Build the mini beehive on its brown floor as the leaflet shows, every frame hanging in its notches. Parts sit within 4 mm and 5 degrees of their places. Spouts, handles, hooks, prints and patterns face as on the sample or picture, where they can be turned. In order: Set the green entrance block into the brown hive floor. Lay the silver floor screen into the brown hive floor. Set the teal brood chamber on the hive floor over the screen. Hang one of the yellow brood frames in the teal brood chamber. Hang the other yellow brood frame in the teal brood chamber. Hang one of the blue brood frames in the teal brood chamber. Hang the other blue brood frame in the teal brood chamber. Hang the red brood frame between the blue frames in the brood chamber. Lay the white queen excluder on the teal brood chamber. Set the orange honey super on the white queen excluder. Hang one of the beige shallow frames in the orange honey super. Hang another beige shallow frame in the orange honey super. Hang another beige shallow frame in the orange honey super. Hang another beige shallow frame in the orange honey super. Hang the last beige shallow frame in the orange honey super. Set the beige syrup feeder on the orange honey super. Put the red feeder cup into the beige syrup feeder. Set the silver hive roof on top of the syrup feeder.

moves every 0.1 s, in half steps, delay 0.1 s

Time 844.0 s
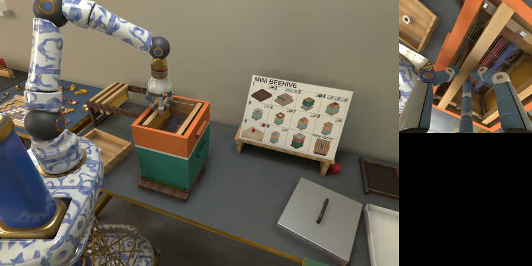C539 R463641464491599505593510466019t500479647i513511645m488511645e394546453

Rt500498499i502501500m498501500
R501498498503500510500t500498499i503501500m497501500
R504494495505500516500
R505492496506498522500t500499500
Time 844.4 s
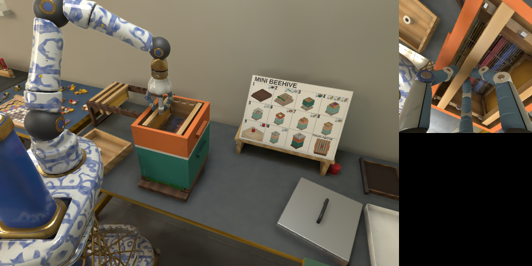C539 R462640464489599505593512466024t500476646i514511645m486511645e395547453

R502492497506498522500
R497496500505500514500i502500501m498501501
R492498501i503500501m496500501
R488498503i504500501
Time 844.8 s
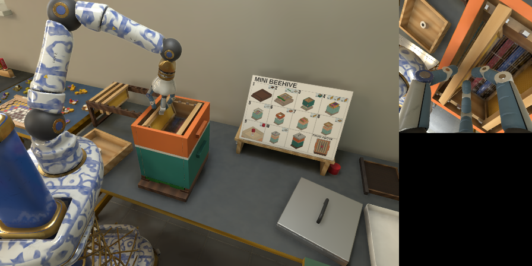C539 R462639463475596509591526467028t500475646i517512645m484512645e402549455

R489500504i503500501m497500501
R493500502m498500501
Ri502500501
hold
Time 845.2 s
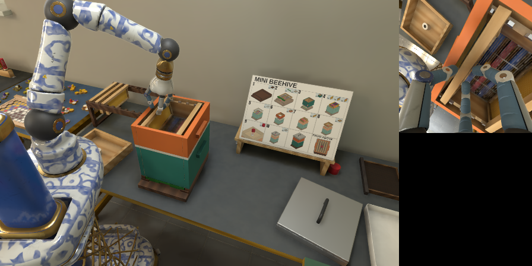C539 R461639464475596509591526467031t500475646i520512646m480512646e400548454

Rm499500500
hold
R500498500
R499488502
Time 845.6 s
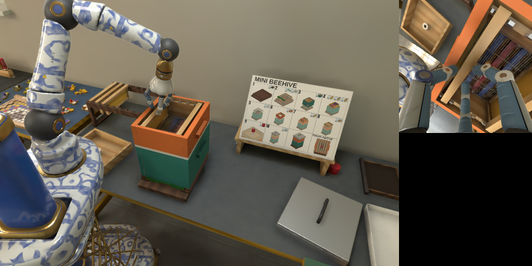C539 R460639464475596509591526467032t500475646i521512647m479512646e400548454

R499476504
R497458508
R490444513t500499500i501501500m499501500
R472450537498502499500
